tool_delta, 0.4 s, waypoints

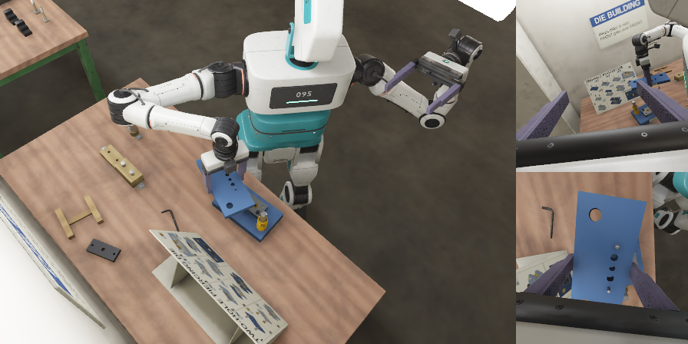R -26 1083 647, -1 100 1, 89 0 46, 100. L 474 792 768, -75 15 -64, -61 22 77, 128. Base. Camera 1283, 6 84 54, 100 -7 0

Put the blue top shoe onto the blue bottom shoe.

R474555513500499467490 L500501497500500500500 B500500501
